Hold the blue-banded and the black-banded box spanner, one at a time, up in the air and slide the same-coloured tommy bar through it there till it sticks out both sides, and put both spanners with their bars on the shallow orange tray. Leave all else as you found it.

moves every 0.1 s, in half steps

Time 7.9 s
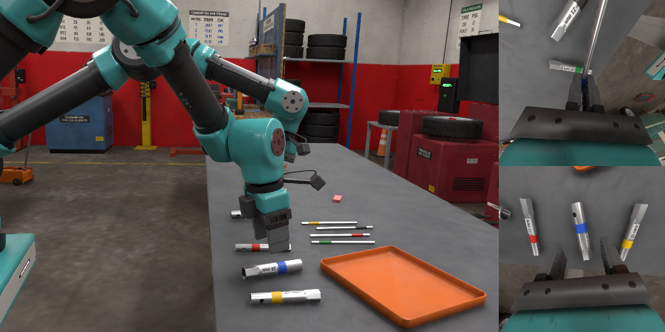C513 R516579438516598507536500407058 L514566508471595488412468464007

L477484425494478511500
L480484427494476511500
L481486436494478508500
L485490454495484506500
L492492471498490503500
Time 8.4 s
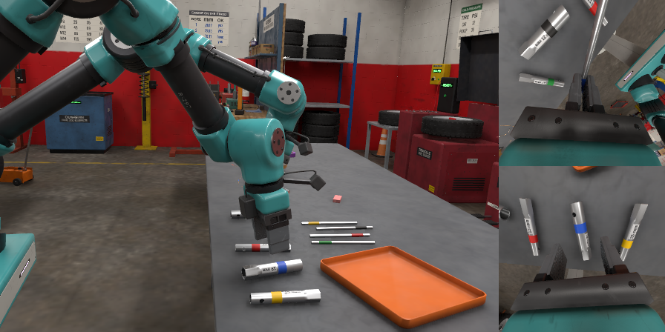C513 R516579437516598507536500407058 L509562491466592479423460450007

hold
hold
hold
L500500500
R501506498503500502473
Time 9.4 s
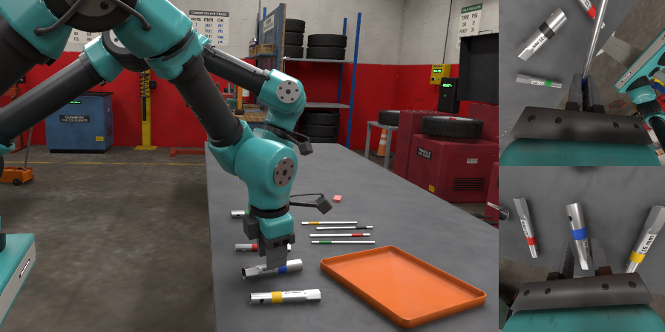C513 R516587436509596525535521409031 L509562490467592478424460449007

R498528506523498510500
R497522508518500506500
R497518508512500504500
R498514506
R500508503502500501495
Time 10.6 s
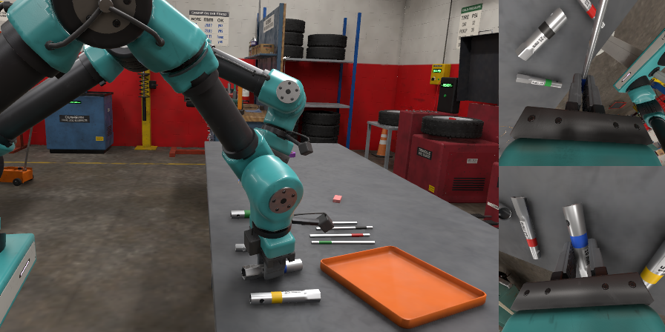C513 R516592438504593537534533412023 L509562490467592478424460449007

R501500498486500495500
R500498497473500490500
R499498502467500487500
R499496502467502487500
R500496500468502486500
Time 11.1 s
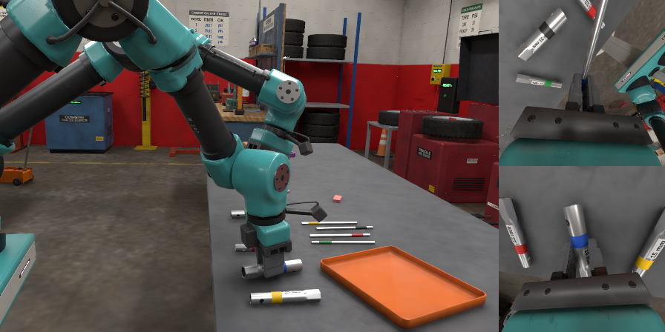C513 R516592438513598512536507407023 L509562490467592478424460449007

R502498501468500486500
R502500501468500486500
R500500500468500486500
R499498502470500487500
R499500502470500487500
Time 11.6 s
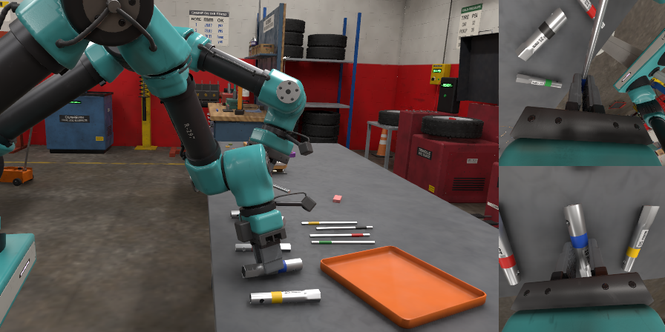C513 R516592438525595483535475410023 L509562490467592478424460449007

R500502500468500489500
R500504500470500490510
R500504500482500491507
hold
hold
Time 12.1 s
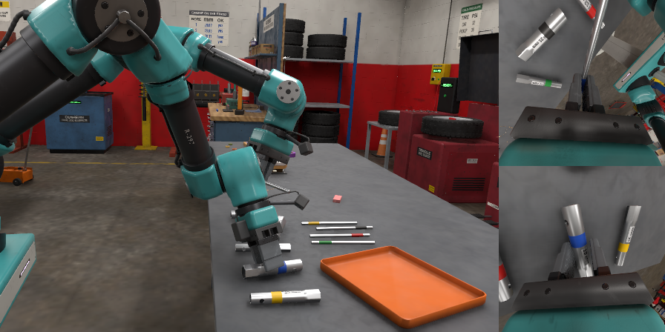C513 R516592437532589466533456416029 L509562490467592478424460449007

L500500500
R500506503506500502500
R500506503514500505512
R499508502523500510500
R499506502529500512500
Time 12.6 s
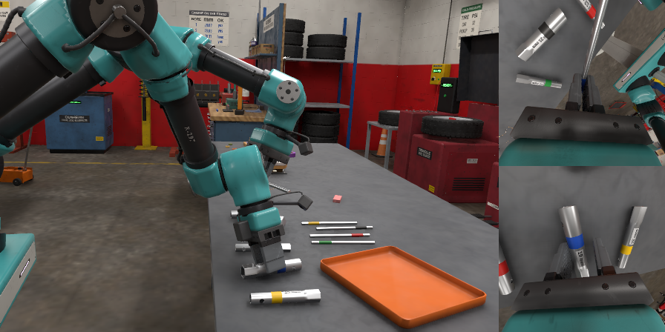C513 R516592437527593476535467412039 L509562490467592478424460449007

R498508503533500513500
R498508503535500514500
R499510502535500514500
R502508501532500511500
R502506501520500507500 L500500500
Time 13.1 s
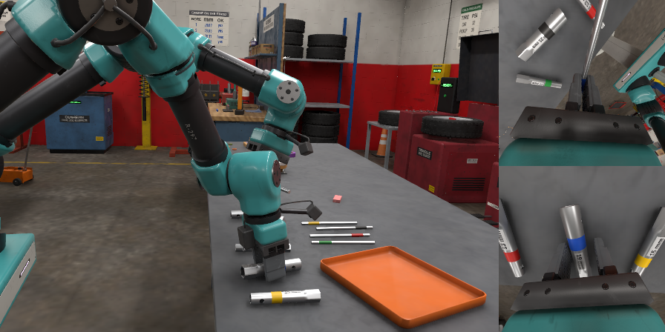C513 R516594438516599505537499407040 L509562490467592478424460449007

hold
hold
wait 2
R500500500
R500500500500500500460
hold
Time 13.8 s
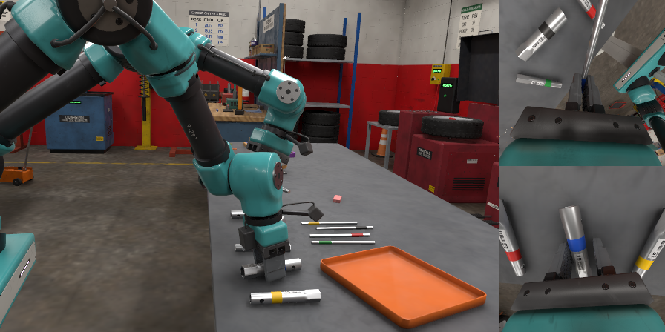C513 R516594438516599506537500407033 L509562490467592478424460449007

hold
R501500498
hold
hold
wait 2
R500476500
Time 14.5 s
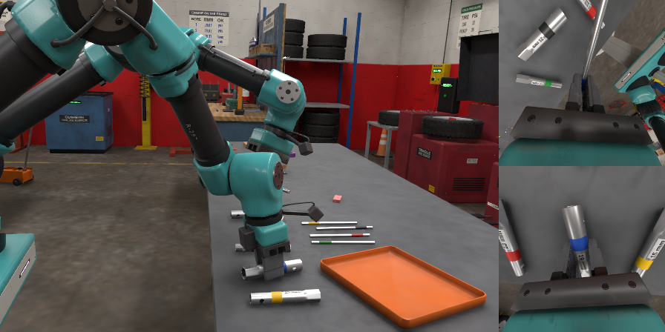C513 R516594438516599506537500407023 L509562490467592478424460449007

R500450503500500497500
R503424512502496494500
R506414525506490489500
R508420536506484485500
R511436541508482483500
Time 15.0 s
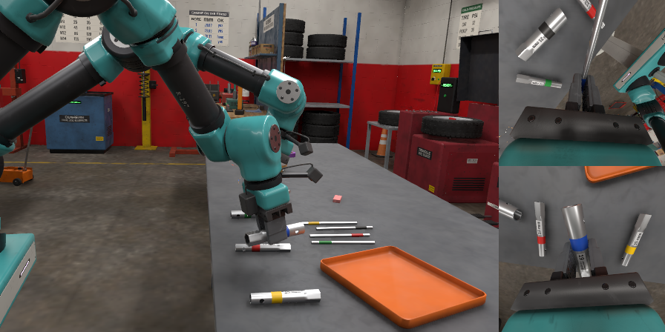C513 R517576443523597510543500410023 L509562490467592478424460449007

R513454542510482483500
R511464541510482483500
R509474537508486486500
R508480529507490490500
R506488519
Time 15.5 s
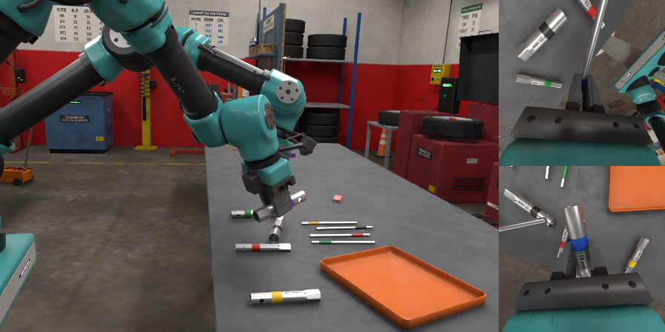C513 R520567453533592522555500417023 L509562490467592478424460449007

R502492514
R501496508
hold
hold
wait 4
L503496492
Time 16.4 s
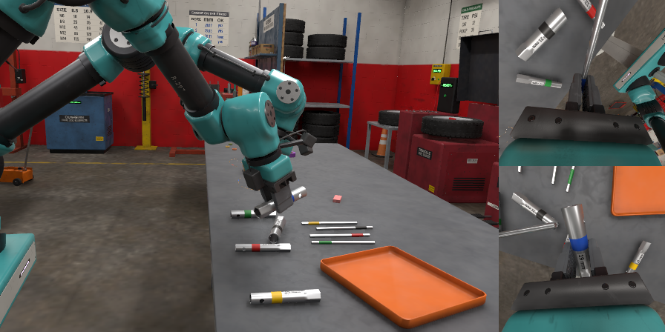C513 R520565455533592522556500417023 L509562490467592478424460449007

L505494486500498500500
L507496488
L506498492
hold
hold
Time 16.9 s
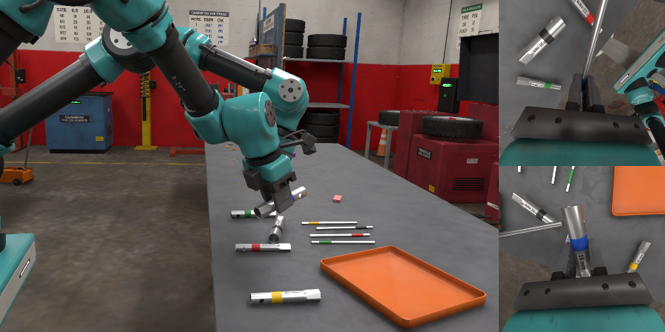C513 R520565455533592522556500417023 L511561488467592478424460449007

hold
L501502496
L502502494
L502502494
L502500497499500502500
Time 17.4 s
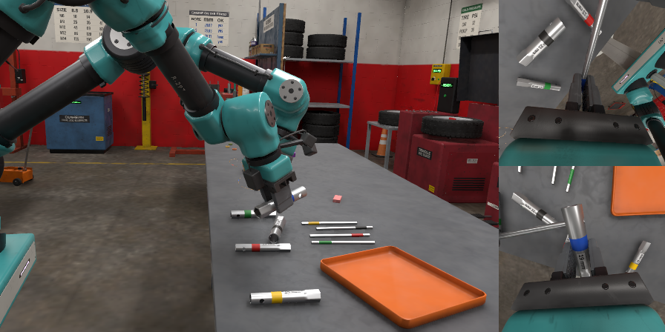C513 R520565455533592522556500417023 L511562487467592478424460449007

L502500497498500506500
L502500497496500509500
L502500497493500510500
L501500498493500510500
L501500498495500506500
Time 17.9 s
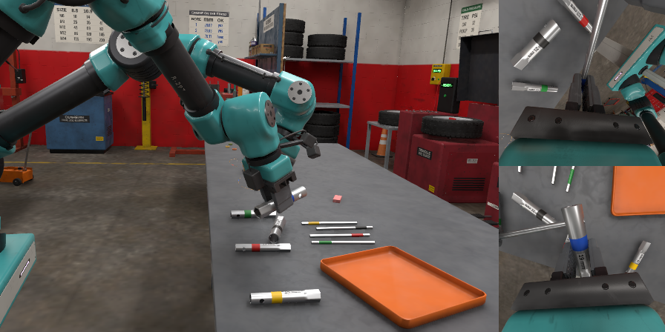C513 R520566455533592522556500417023 L511562486460588473428452451007

L501500498
hold
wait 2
L505500494
L510500487
L509500484
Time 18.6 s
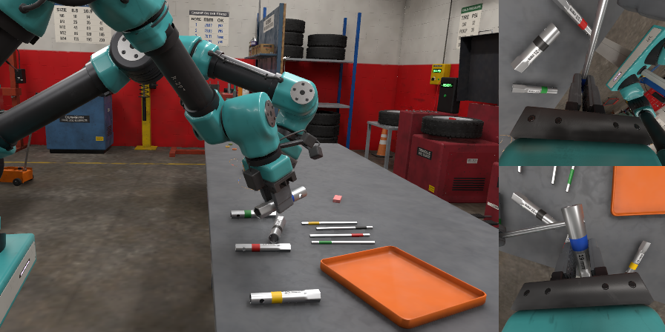C513 R520566455533592522556500417023 L513562485459587473428451451007

L509500484
L509500484
L508500489
R500498500501500498500
L501500498
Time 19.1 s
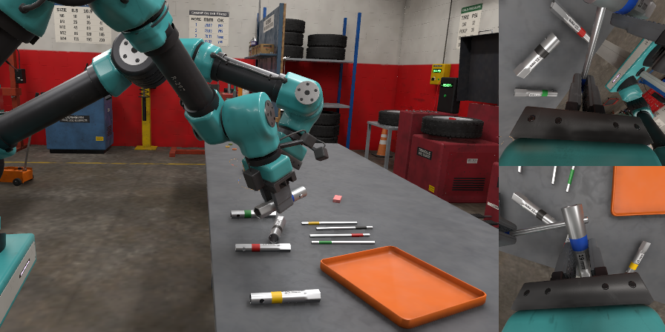C513 R520566455534591523556500417023 L515562481459587473428451451007

hold
hold
L508500486
L519500472
L526500462
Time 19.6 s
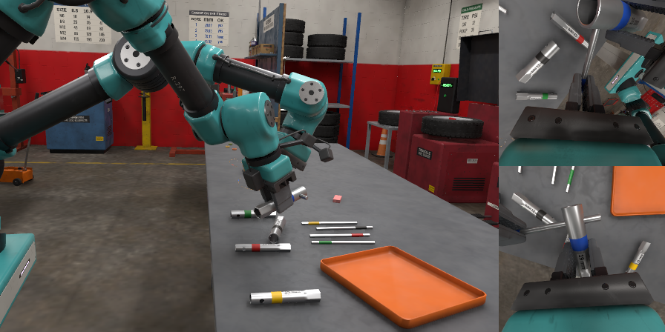C513 R520565455534591523556500417023 L517561477459587473428451451007

L527500460
L525500461
L521500468
L510500483
hold
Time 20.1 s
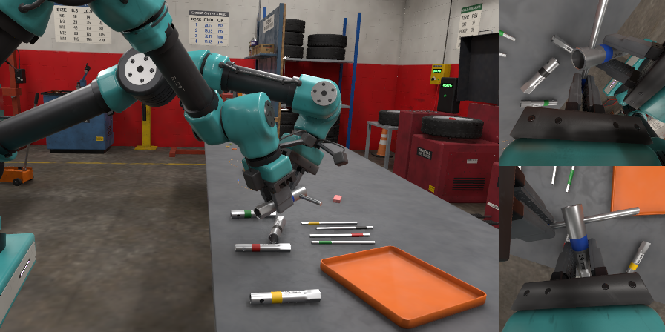C513 R520566455534591523556500417023 L522562470459587473428451451007

hold
hold
L500500500500500500510
hold
hold
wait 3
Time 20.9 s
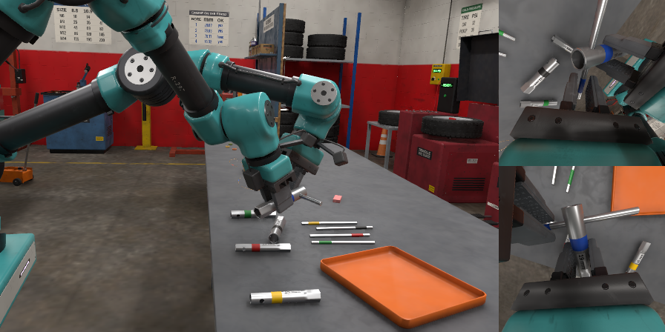C513 R520565455534591523556500417023 L522562470459587473428451451017

L499492512
R501500498 L495484524
R511502496499500502500 L489478537
R523504492498502503500 L486478545500500500525
R537506488498504503500 L495486554502490497500
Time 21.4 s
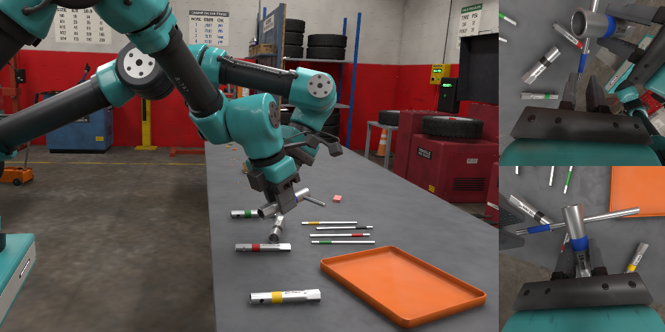C513 R523566454533592522555500417023 L520557477460587473428452451023

R548508483498504503500 L506500552505480494500
R553510483496502505500 L523514542506474489500
R553510483496502505500 L534522531507470488500
R553510483496504505500 L542526521507468488500
R553510483496504505500 L543526520510466487500
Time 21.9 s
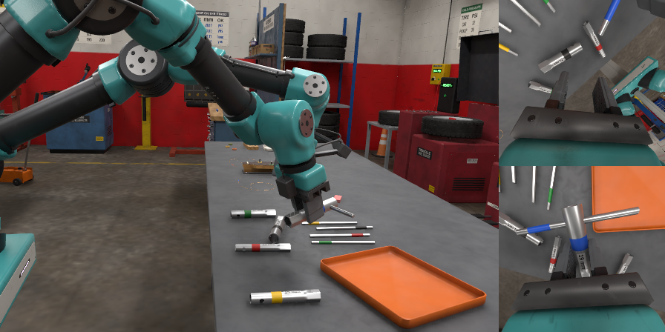C513 R537569449529594518553500415023 L527561487475592470438461432042

R552510484498504503500 L543526520511466488500
R553510483498504503500 L544524518511466488500
R554510481496502505500 L545526517511468488500
R553510483496502505500 L544528518511468488500
R553510483498504503500 L543530520512466491500
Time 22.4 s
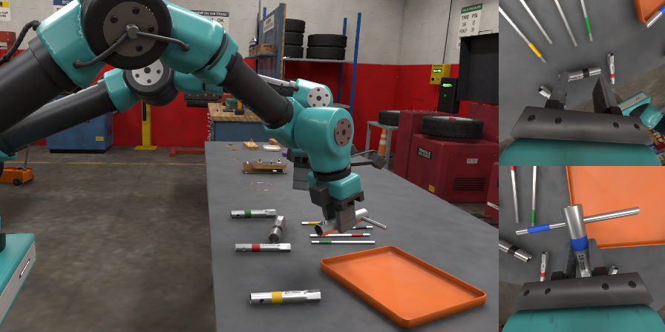C513 R551572445525596515550500414023 L539568492494597475460474412042

R553510483498504503500 L543528520513466492500
R552512484496502505500 L540532517513468492500
R552514484496502505500 L537532518513468492500
R552516484498504503500 L534534515515466494500
R549518485498504503500 L528534513515468494500
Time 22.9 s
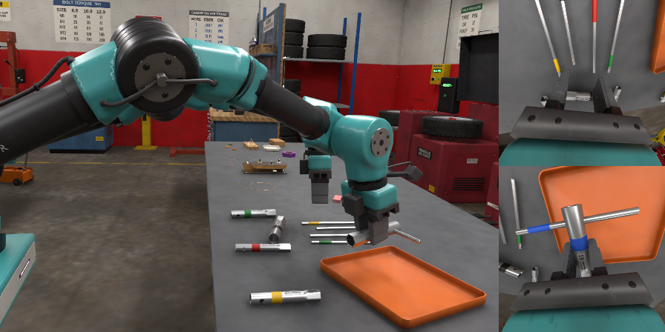C513 R566576440521597511547500412023 L549577497506599487488488401042

R544524485498504503500 L519532512514468495500
R538530486496504505500 L511528508514468498500
R523530492496502505500 L505520504511474498500
R512530497499502504500 L502514501510482497500
R506520499499502502500 L499506502
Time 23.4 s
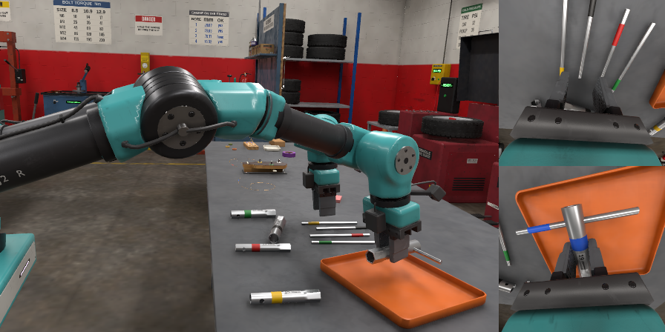C513 R574584437517598509545500411023 L552583499510599501514499401042

R501514498499502502500
R500506500499502502500
hold
hold
hold
hold
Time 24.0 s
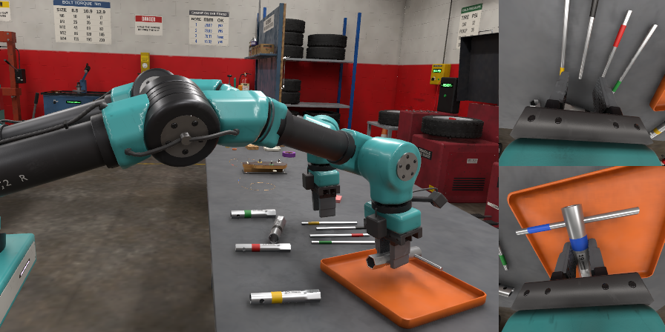C513 R574586437516599507544500410023 L552584499511599502514500401042

R500510500 L500514500500498500478
R499522502 L500528500
R499526502 L500536500
R500520500 L500532500500502500500
R500518500 L500530500
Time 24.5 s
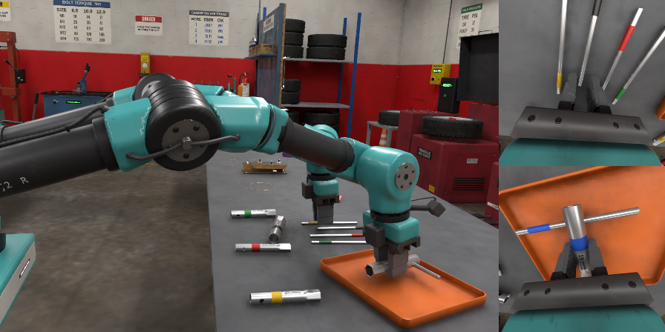C513 R574591437515599507544500410023 L552590499510599502514500401020

R502516501 L500526500
R502510501 L500518500
R500506500 L498512499
R500502500
hold
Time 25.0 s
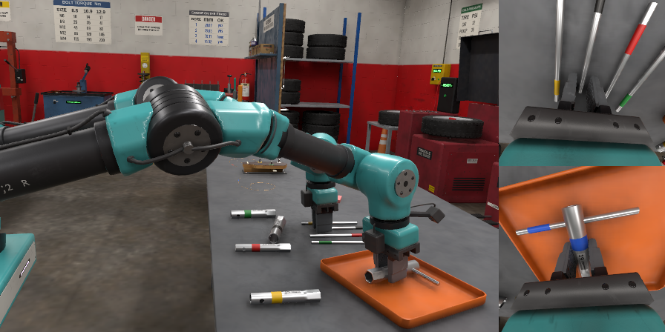C513 R574593437515599507544500410023 L552595499510599501514500401020

R500504500501500498510 L500502500500500500480
hold
hold
hold
hold
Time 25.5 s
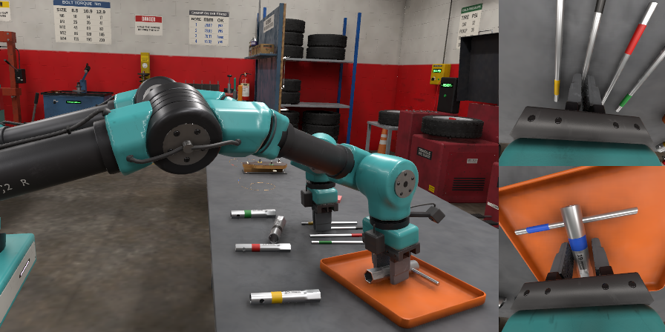C513 R574593437516598508544500410033 L552595499510599501514500401007

hold
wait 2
L500476500
R499500502 L499450502
R499478502 L489426512503510500500
R498452503500498500500 L475418524504522501500
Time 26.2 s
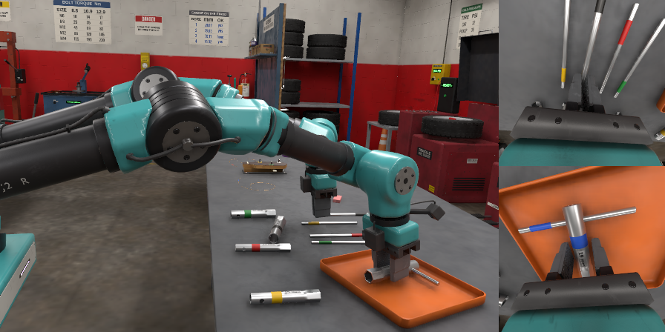C513 R574590437516598508544500410033 L550583501511599502509501400007

R486428515500492500500 L461422535506530502500
R473424530500486500527 L449444544507532500500
R458434546500478500500 L443458552508534499500
R447456557500474500500 L442468554508536499500
R442478564500474500500 L439476554506536499500
